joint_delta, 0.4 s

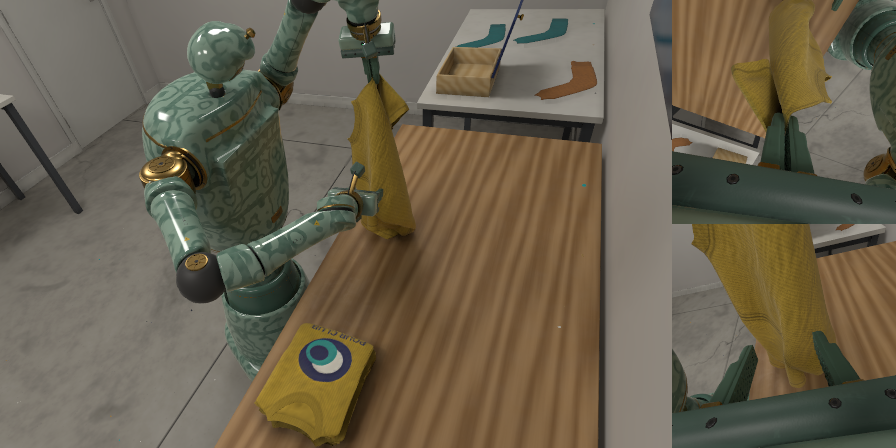R joints 93 45 -90 108 -56 45 -70, 456 -13 260, -7 90 -43, 100 8 1, 61. L joints 158 2 -128 64 -89 140 91, 454 98 506, -3 26 -96, -98 -22 -3, 2. Torso joints 307. Base. Camera 823 -807 947, -38 64 -66, 91 40 -13

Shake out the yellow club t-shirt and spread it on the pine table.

L500500500500500500499498 B500500500
